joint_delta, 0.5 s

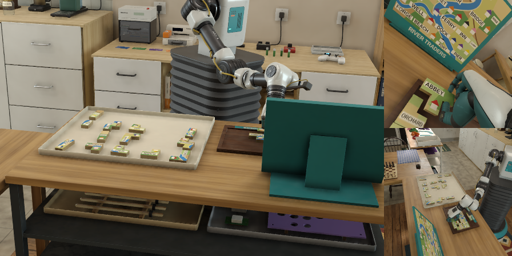R joints 51 4 55 -24 -76 47, 662 -339 55, 1 0 -100, 66 -75 1, 13, tips 17 27 107, 18 65 109, 6 45 63, -10 43 56, -22 42 51. Torso joints 282. Base. Camera 1763 -1618 708, -72 60 -35, 63 78 3

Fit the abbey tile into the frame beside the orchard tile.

R482500484500533530487t500509496i502488495m500499501r500500500l500500500 B500500500
